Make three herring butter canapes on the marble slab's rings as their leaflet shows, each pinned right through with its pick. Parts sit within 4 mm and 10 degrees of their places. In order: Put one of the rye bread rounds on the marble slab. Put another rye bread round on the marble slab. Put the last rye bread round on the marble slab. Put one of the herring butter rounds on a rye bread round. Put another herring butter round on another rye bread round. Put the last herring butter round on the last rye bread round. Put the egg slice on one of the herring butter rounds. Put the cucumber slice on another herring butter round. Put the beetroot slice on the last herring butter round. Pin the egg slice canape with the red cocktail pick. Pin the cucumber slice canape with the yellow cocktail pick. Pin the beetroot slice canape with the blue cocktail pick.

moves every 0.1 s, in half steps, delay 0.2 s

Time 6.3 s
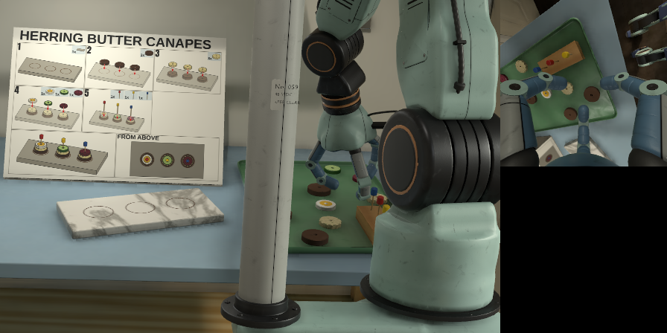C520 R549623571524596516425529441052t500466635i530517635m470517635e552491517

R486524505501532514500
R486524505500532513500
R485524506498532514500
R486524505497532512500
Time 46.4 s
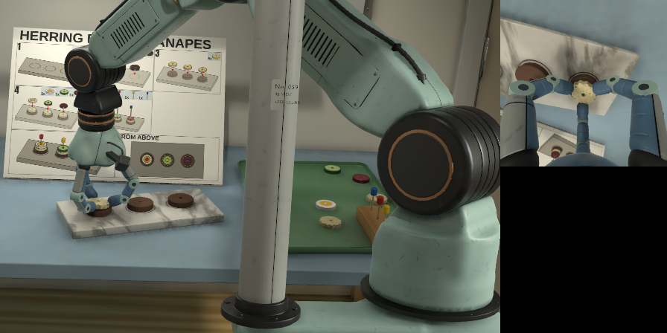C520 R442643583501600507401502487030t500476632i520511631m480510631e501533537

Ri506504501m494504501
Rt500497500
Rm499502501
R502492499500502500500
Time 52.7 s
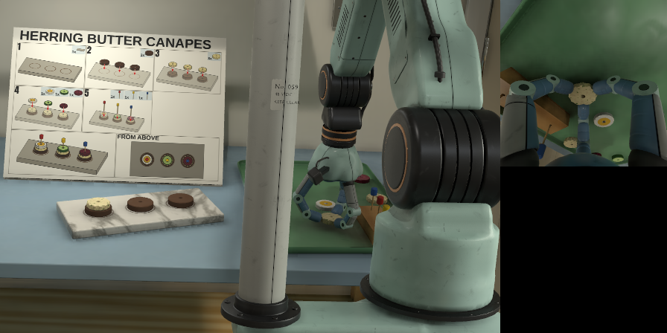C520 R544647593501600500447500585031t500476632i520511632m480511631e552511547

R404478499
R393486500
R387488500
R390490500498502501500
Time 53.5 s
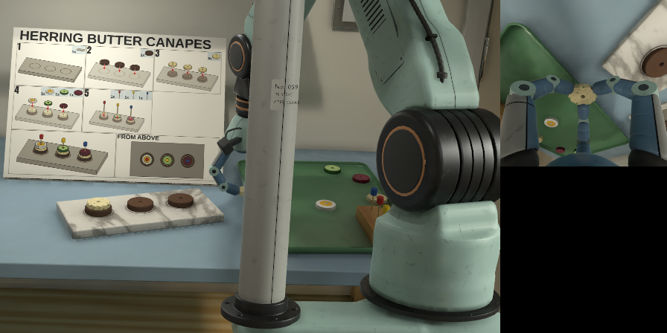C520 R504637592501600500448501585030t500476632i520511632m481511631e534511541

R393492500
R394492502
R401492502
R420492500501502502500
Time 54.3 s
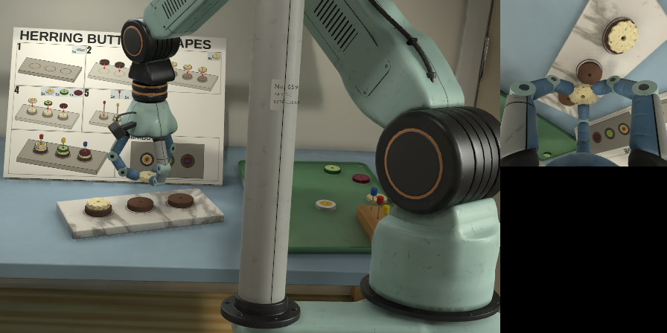C520 R460633591501600500449500586030t500476632i520511631m481511631e512524540

hold
hold
R498512501
R497524500
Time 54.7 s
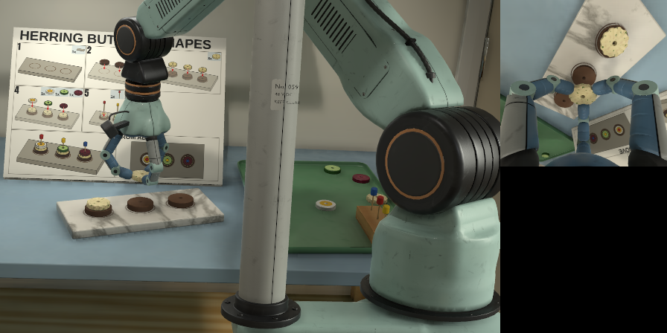C520 R460633591501600500449500586030t500476632i520511631m481511631e513524540

R497532500
R499534498
R500530500
R500524500
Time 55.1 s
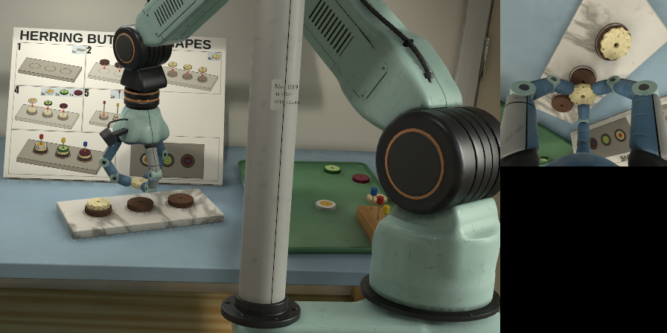C520 R459638591500600500449500586030t500476632i520511631m481511631e511526541

R500516500
R500510500
R500506500
hold
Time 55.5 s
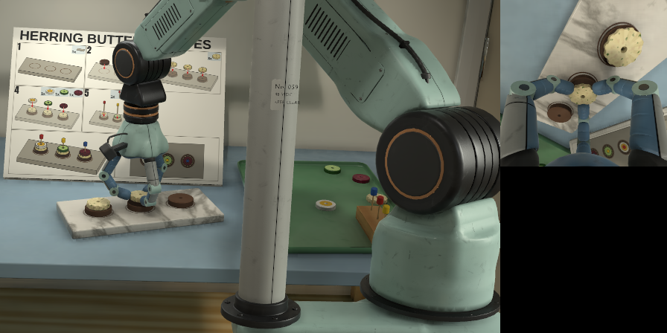C520 R459643591501600500449500586030t500476632i520511631m481511631e510529543

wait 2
Rt500501499i498499499m502499499
Rt500501500i499500500m501500500
Rt500498500i502501500m498501500
Rt500496500i503502500m496502500
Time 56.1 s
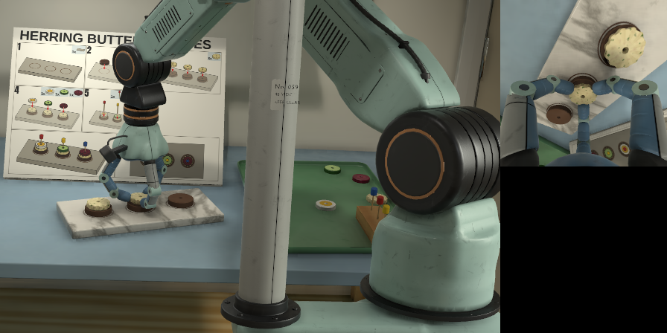C520 R459644591500600500449500586030t500476632i520511631m481511631e510529543

Rt500492501i506504500m493504500
Rt500494501i506504501
Rt500496500m496503501
Ri502501501
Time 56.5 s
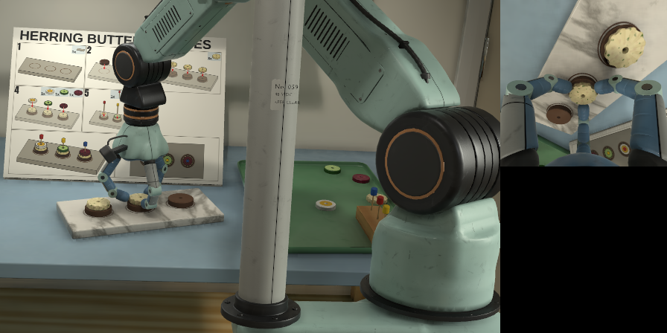C520 R459644591500600500449500586038t500472632i523513631m477513632e510529543

R501494502
R504480502
R522476506m499500500
R549480516
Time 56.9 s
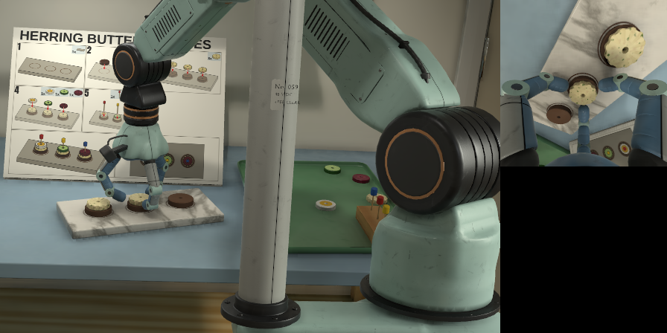C520 R459643591500600500449500586047t500468632i527516633m473516632e511528542

R573488528498498501500
R588496531
R598500534499498498500
R599502536
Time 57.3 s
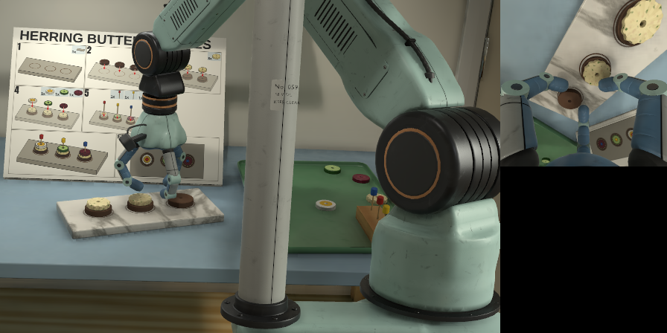C520 R471639596500600500448500585048t500468632i528516633m472516632e519523544

R598502534
R598502534500498500500
R599500536
R597500532
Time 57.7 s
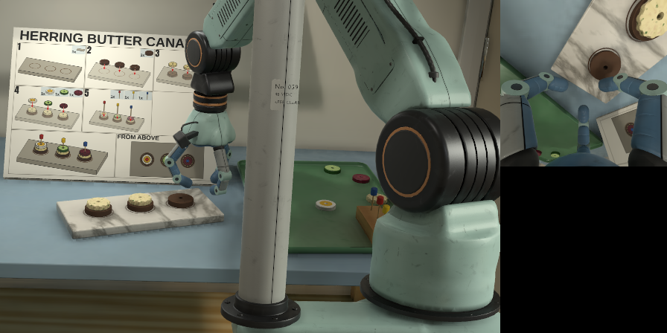C520 R493639603500600500447500585048t500468632i527516633m472516632e530520548

R597502532500498497500
R599502536
R596502535500498500500
R598502534500498500500
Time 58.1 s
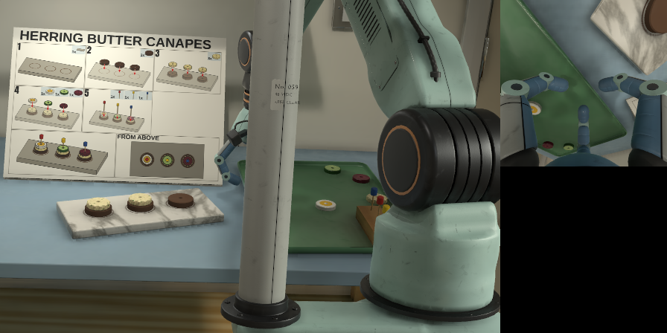C520 R512640611500600500446500584048t500468632i527516633m472516632e538519551

R600502533
R598502531500498500500
R598502527
R602502519500498497500
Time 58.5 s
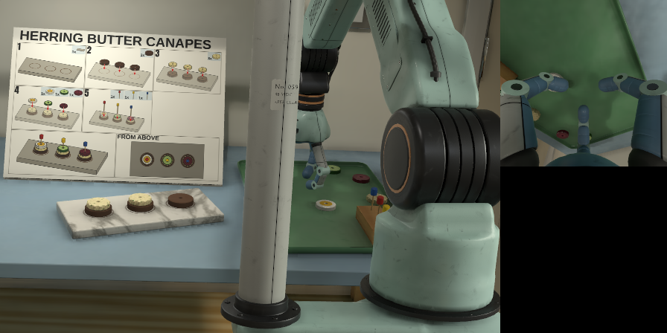C520 R534640619500600500445500583048t500468632i527516633m472516632e548521554

R598504504500498497500
R589504486
R569508478
R546516481500498500500
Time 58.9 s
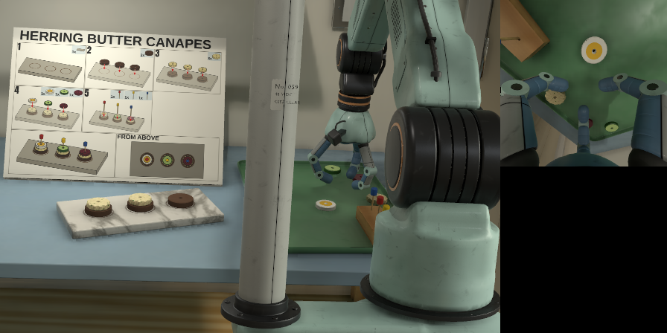C520 R555641623500600499443500582048t500468632i527516633m472516632e558522557

R524516489
R508508497
hold
hold
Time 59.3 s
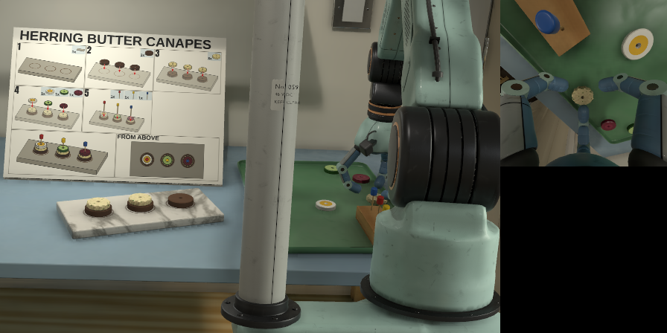C520 R567644619500600499442500582048t500468632i527516633m472516632e564521556

R500500500
R500502500
R499506498
R498510497
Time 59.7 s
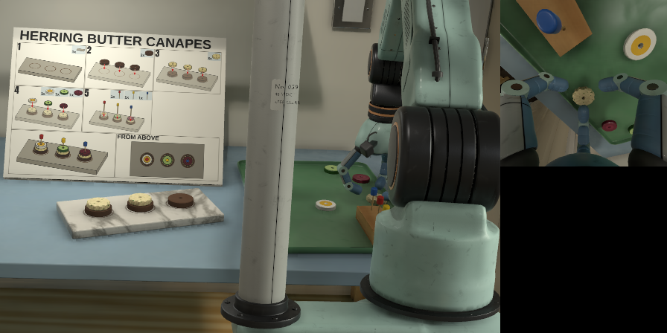C520 R567644619500600499442500582048t500468632i527516633m472516632e564521556

R498510497
R499510498
R500510500
R500508500
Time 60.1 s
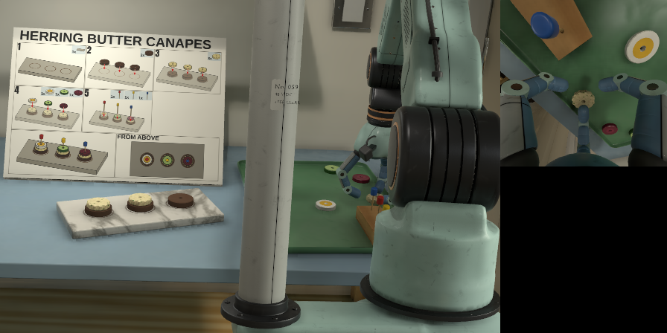C520 R566646619500600499442500582048t500468632i527516633m472516632e564522557

R500506500
R500506500
R500508500
R500500500
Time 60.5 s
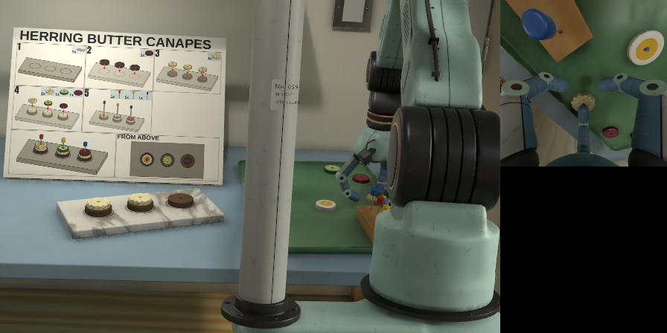C520 R566647619500600499442500582048t500468632i527516633m472516632e564523557

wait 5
Rm500500501
R500502500
R497504500
R490504500
R484504502
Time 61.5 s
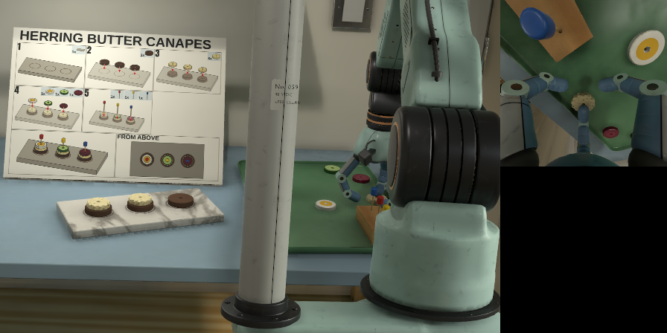C520 R566647619500600500442500582047t500468632i527516633m473516632e563523558

R477502502
R475502504m499502501
R480502503
R486502501
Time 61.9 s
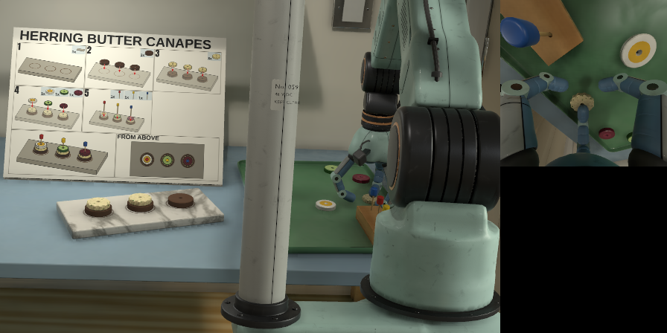C520 R563648619500600500442500582047t500468632i527516633m473515632e561524558

R493494500
R497488502
R503486508500498500500
R508488514m500499500
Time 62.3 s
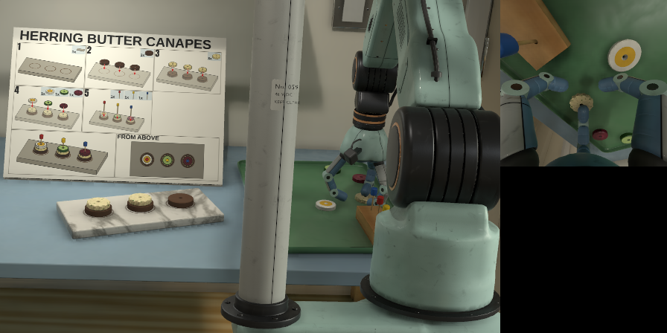C520 R560647619500600500442500582048t500468632i527516633m472516633e560523557

R514494522500496500500
R516498525
R513500520502498499500
R507500512502498499500
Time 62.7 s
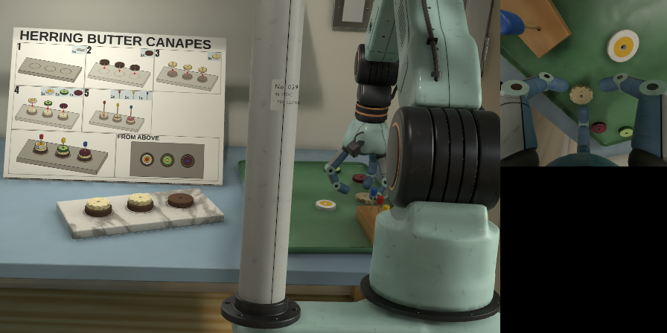C520 R562645623500600499441500580048t500468632i527516633m472516633e562525558

R504500505
hold
R501500502
hold
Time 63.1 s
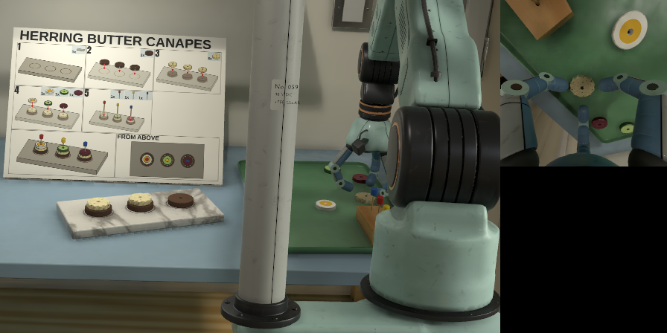C520 R563645625500600500440500580048t500468632i527516633m472516633e562526559

hold
R500504500500498500500
R502508499
R502510499
R502510499
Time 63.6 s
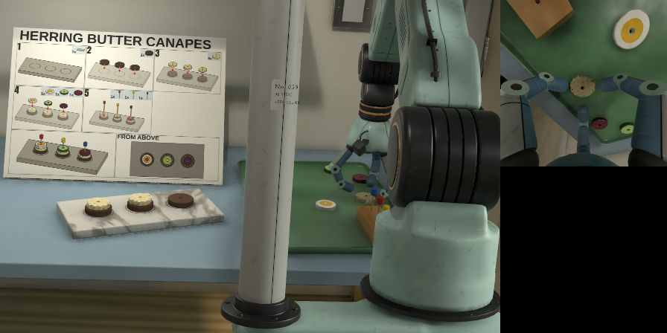C520 R564646625500600500439500579048t500468632i527516633m472516633e562526559

R500510500
R500510500
R500510500
R500508500
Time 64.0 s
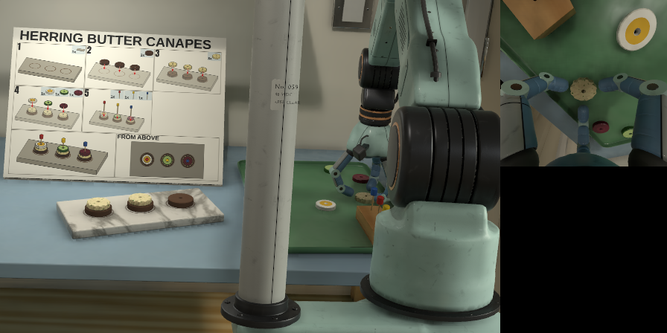C520 R564647625500600500439500579048t500468632i527516633m472516633e562527560

R500506500
R500506500
R500508500
R501506502
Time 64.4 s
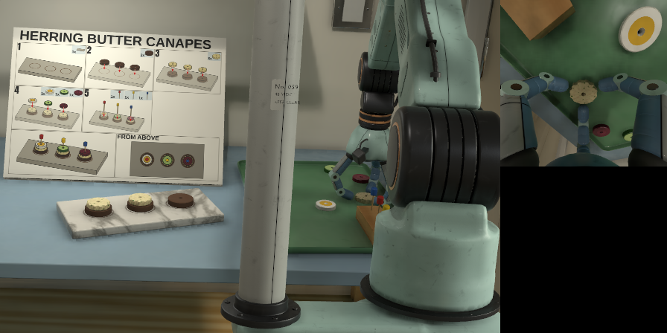C520 R564649625500600500439500579048t500468632i527516633m472516633e562528561

R500500500
Rm500501500
hold
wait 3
Rt500505500i496498500m504497500
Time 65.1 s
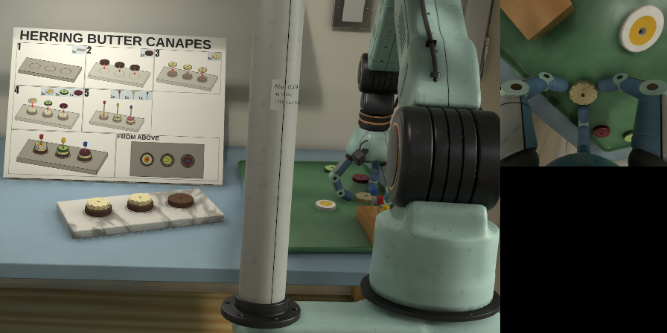C520 R564650625500600500439500579048t500468632i527516632m472516632e562528561

hold
Ri496498500m504498500
Rt500506500i496498500m504498500
Ri496498500m504498500
Ri496498500m504498500
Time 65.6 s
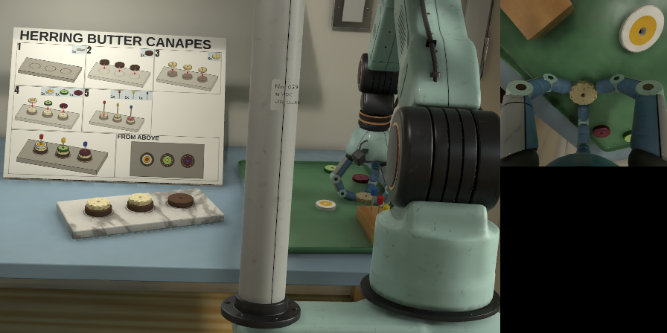C520 R564650625500600500439500579039t500473632i524514632m476514632e562528561

Rt500499500i499499499m501499499
Rt500501499i496498498m504498498
Rt500503498i494496496m506496496
Rt500504497i493496496m507496496
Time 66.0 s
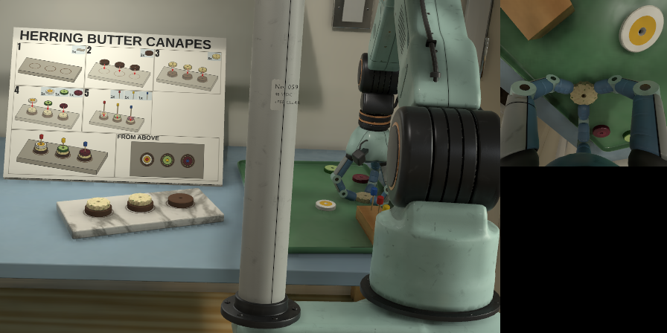C520 R564650625500600500439500579034t500475633i522513633m478513633e562528561

R500496500
R497484500m506497497
R490470497i495498498
R470462490501502502500
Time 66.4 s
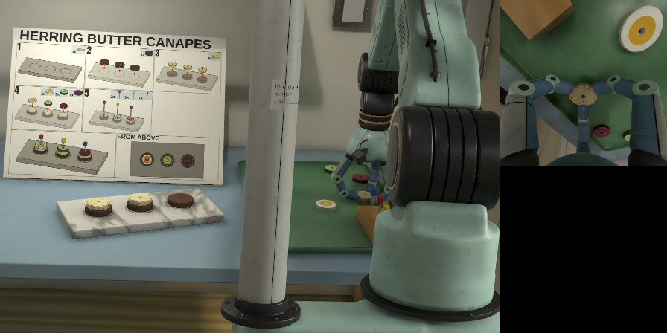C520 R564648625500600500439500579031t500476631i520511631m479511631e562527560

R445462484500504500500
R420470477498506501500
R405480474498508501500
R400486473500508500500t500503499i496497498
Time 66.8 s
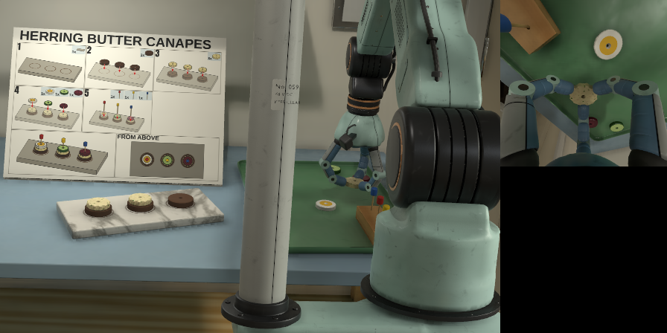C520 R555641623500600501441500580031t500476631i520511631m480511631e559522557

R398490471500508500500m504497498
R398490471498508501500
R401490472498508501500
R401490472500508500500
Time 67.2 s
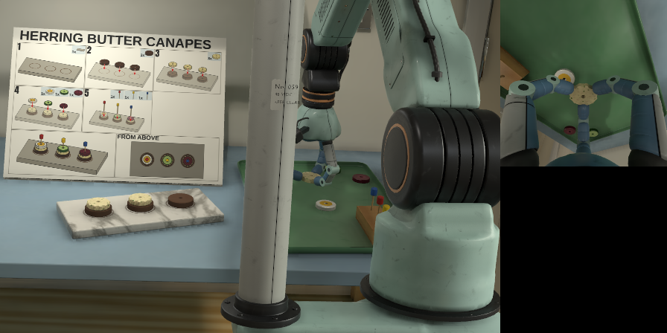C520 R530638615500600500446500584030t500476631i520511631m480511631e546518552

R401490472500506500500
R398490471498506501500
R398490471500508503500
R400492473501508502500
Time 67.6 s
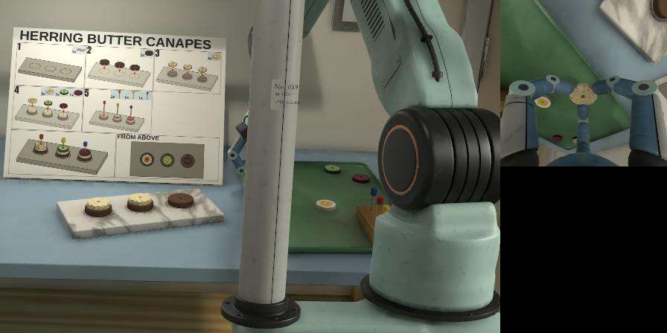C520 R511636609501600500450500587030t500476631i520511631m480511631e539517549

R401492472500508500500
R408492474498508501500
R418492477498506501500
R438494481498504501500
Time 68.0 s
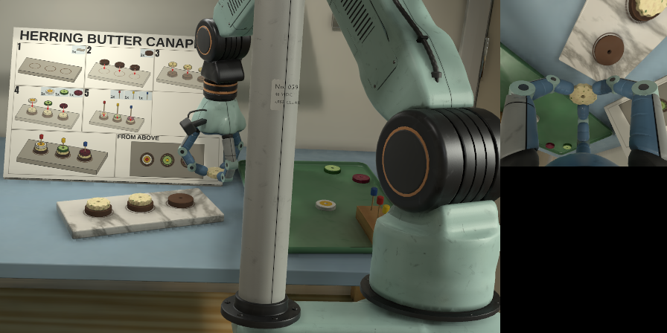C520 R487634602500600500457500590030t500476631i520511631m480511631e526518545

R458496487501504502500
R479498496
R494498499
hold
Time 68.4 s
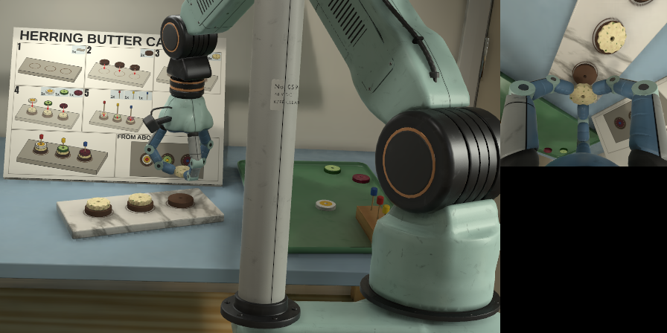C520 R477633599500600500459500591030t500476631i520511631m480511631e522519543

hold
R500512500
R497526500
R497534500
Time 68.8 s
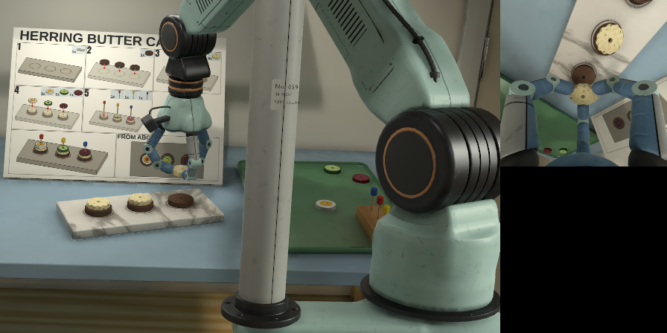C520 R477633598500600500459500591030t500476631i520511631m480511631e521520543

R498536501
R500532500t500504498
R500524500
R502516499
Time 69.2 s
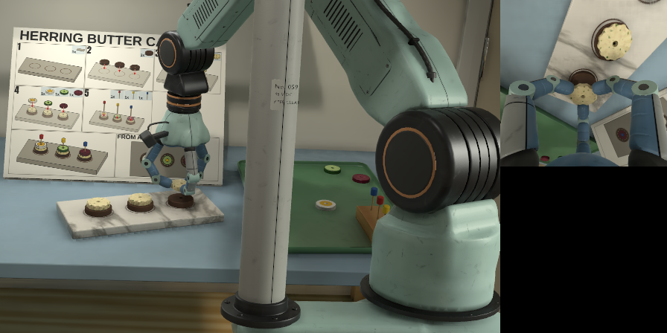C520 R476640599500600500459500591030t500476631i520511631m480511631e520523545

R500510500
R500506500
R500504500
hold
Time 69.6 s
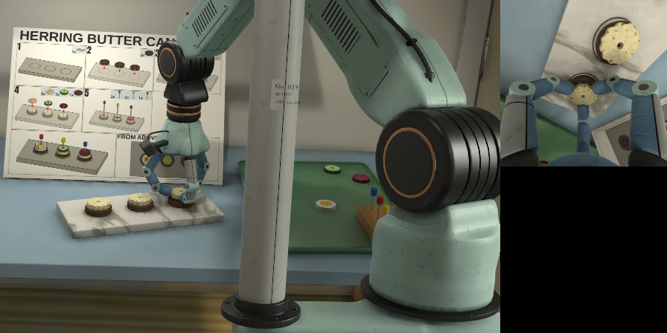C520 R476643598500600500459500591030t500476631i520511631m480511631e519525546

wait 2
Rt500502499i498499499m502499499
Rt500499500i499500500m501500500
Rt500498500i502501500m498501500
Rt500496500i504502500m496502500
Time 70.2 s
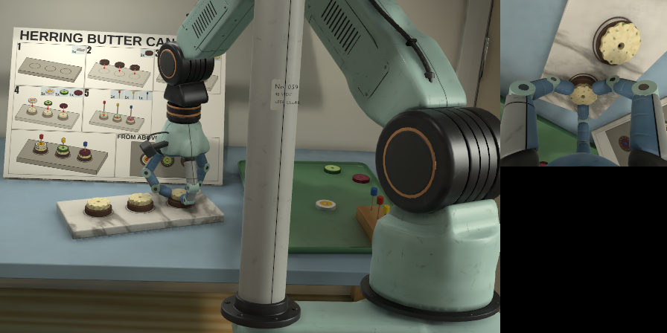C520 R476644598500600500459500591030t500476631i520511631m480511631e519525547

Rt500493501i506504500m494504500
Ri506504501m494504501
Ri504503501m496503501
hold
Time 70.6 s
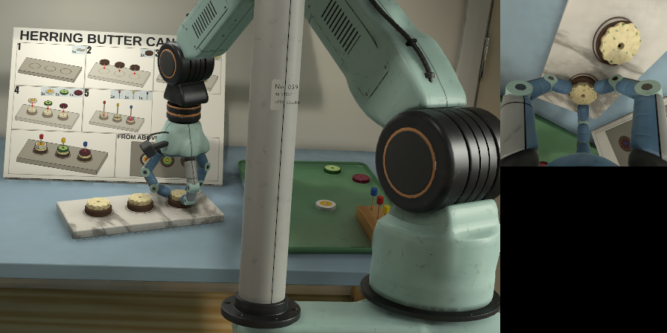C520 R476644598500600500459500591041t500471632i525514632m475513631e519525547

R501492502
R505480504
R520476517
R545484536
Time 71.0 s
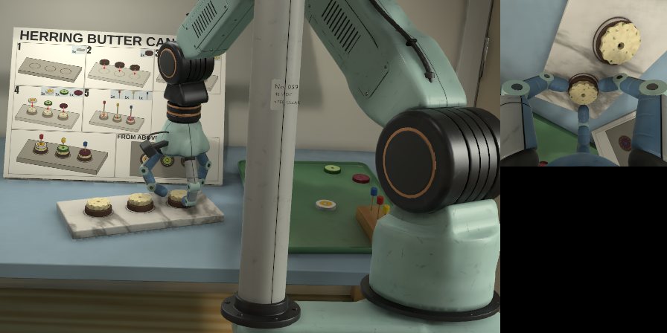C520 R476643599500600500459500591047t500468633i527515632m473515632e519525546

R564494552498498501500
R578504561
R589508556
R598508541500498497500
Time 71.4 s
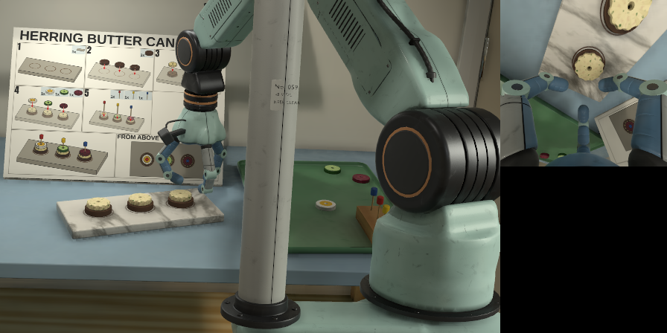C520 R487640608499600500458500591047t500468633i527516632m473515632e527525550

R605508526
R604510512
R607510500500500500500
R607510490500498500500
